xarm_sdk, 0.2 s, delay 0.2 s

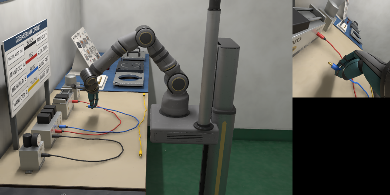R 466 -49 881, 7 -1 -100, -21 -98 0, 7, tips 12 30 104, 19 50 105, 4 49 105. Base. Camera 195 1597 1558, 0 -94 -35, -100 -1 3
arm.set_servo_cartesian([466.1, -49.3, 881.1, -179.8, -3.8, -12.3])
arm.set_gripper_position(73)
arm.move_thumb(11.7, 29.7, 104.2)
arm.move_index(19.0, 49.9, 105.3)
arm.move_middle(4.2, 48.6, 104.7)
base.move(0.0, 0.0, 0.0)

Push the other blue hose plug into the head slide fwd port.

arm.set_servo_cartesian([516.5, -43.6, 870.4, -179.8, -3.9, -8.3])
arm.set_gripper_position(0)
arm.move_thumb(14.8, 52.5, 94.3)
arm.move_index(17.4, 37.8, 100.5)
arm.move_middle(4.2, 38.6, 99.8)
base.move(0.1, 0.0, 0.0)
